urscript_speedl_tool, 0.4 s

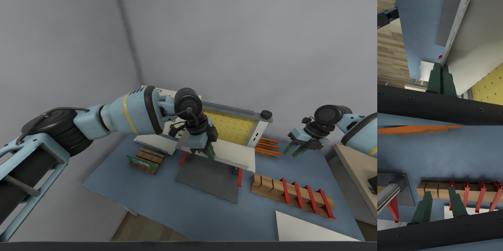R 453 474 319, -19 98 -9, 97 18 -16, 32. L 78 374 246, 39 91 -17, 35 2 94, 3. Base. Head 0 43. Camera 652, 0 69 73, 100 0 0

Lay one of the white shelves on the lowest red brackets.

speedl(in_tool([0.009, 0.014, 0.082, 0.00, 0.00, 0.00]), a=5) # right
rq_move(181) # right
speedl(in_tool([0.038, 0.000, 0.079, 0.00, 0.00, 0.00]), a=5) # left
rq_move(255) # left
set_base([0.000, 0.000, 0.000])
set_head([0.00, 0.00])
